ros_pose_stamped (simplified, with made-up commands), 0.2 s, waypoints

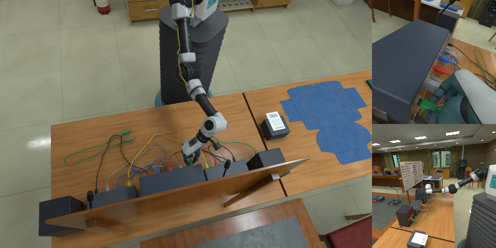R 480 -663 167, 31 -23 -92, -59 -81 0, 3, tips 15 34 124, 16 59 125, 7 45 63, -10 44 56, -22 42 50. Base. Camera 599 -995 1231, -22 40 -89, 78 62 8
pose: {position: {x: 0.4795, y: -0.6629, z: 0.1675}, orientation: {x: 0.933, y: -0.303, z: 0.186, w: 0.063}}
gripper: {position: 0.0031}
thumb: {thumb_x: 0.0146, thumb_y: 0.0339, thumb_z: 0.1238}
index: {index_x: 0.0157, index_y: 0.0589, index_z: 0.1251}
middle: {middle_x: 0.0067, middle_y: 0.0451, middle_z: 0.0627}
ring: {ring_x: -0.0098, ring_y: 0.0436, ring_z: 0.0560}
little: {little_x: -0.0221, little_y: 0.0424, little_z: 0.0503}
base: {forward: 0.0000, left: 0.0000, turn_left: 0.000}

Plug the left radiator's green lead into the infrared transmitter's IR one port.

pose: {position: {x: 0.4881, y: -0.6664, z: 0.1681}, orientation: {x: 0.933, y: -0.301, z: 0.188, w: 0.062}}
gripper: {position: 0.0000}
thumb: {thumb_x: 0.0196, thumb_y: 0.0639, thumb_z: 0.1108}
index: {index_x: 0.0217, index_y: 0.0279, index_z: 0.1091}
middle: {middle_x: 0.0067, middle_y: 0.0451, middle_z: 0.0629}
ring: {ring_x: -0.0099, ring_y: 0.0437, ring_z: 0.0561}
little: {little_x: -0.0218, little_y: 0.0424, little_z: 0.0503}
base: {forward: 0.0001, left: 0.0000, turn_left: 0.000}
